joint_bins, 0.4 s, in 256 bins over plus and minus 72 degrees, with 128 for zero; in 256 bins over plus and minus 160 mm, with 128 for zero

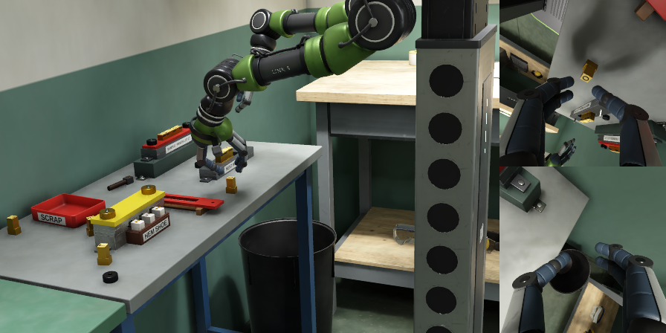R joints 16 1 86 26 -88 25, 542 -297 111, 56 -9 -82, 50 -75 43, 37, tips 0 -28 145, 12 27 147, -12 26 146. L joints -1 -22 98 10 -44 -148, 354 135 63, -4 -49 -87, 88 39 -26, 26, tips 0 22 145, 12 -21 146, -12 -21 147. Torso joints 833. Base. Camera -350 1433 519, 43 -85 -30, -90 -43 -6

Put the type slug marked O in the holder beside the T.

128 128 128 128 128 128 75 128 128 128 128 128 128 128 128 128 128 130 122 129 132 127 29 128 124 129 128 132 128 128 132 129 128 128 128 128
